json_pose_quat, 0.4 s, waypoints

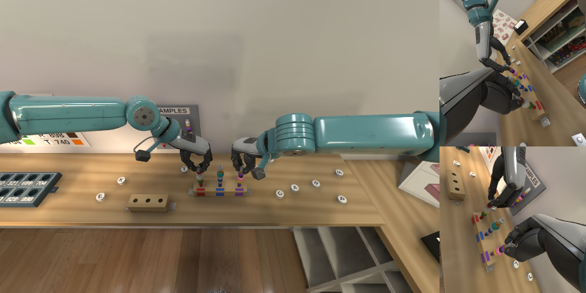R 451 -68 139, -1 -1 -100, 82 58 -1, 5, tips 14 37 124, 24 56 125, 6 59 125. L 455 67 139, 0 1 -100, -15 99 1, 4, tips 17 -38 124, 24 -58 125, 6 -56 124. Base. Head 0 45. Camera 135 0 548, 71 0 -71, 0 -100 0
{"right": {"position": [0.451, -0.068, 0.139], "rotation": [0.001, -0.459, -0.889, 0.005], "gripper": 0.005, "thumb": [0.014, 0.037, 0.124], "index": [0.024, 0.056, 0.125], "middle": [0.006, 0.059, 0.125]}, "left": {"position": [0.455, 0.067, 0.139], "rotation": [0.003, -0.073, 0.997, 0.004], "gripper": 0.004, "thumb": [0.017, -0.038, 0.124], "index": [0.024, -0.058, 0.125], "middle": [0.006, -0.056, 0.124]}, "base": [0.000, 0.000, 0.000], "head": [0.000, 0.785]}

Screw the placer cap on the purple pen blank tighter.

{"right": {"position": [0.451, -0.066, 0.140], "rotation": [-0.002, -0.611, -0.792, -0.002], "gripper": 0.000, "thumb": [0.017, 0.044, 0.122], "index": [0.023, 0.052, 0.124], "middle": [0.006, 0.055, 0.124]}, "left": {"position": [0.456, 0.066, 0.139], "rotation": [0.000, 0.289, 0.957, 0.003], "gripper": 0.000, "thumb": [0.013, -0.049, 0.120], "index": [0.023, -0.051, 0.122], "middle": [0.006, -0.052, 0.123]}}
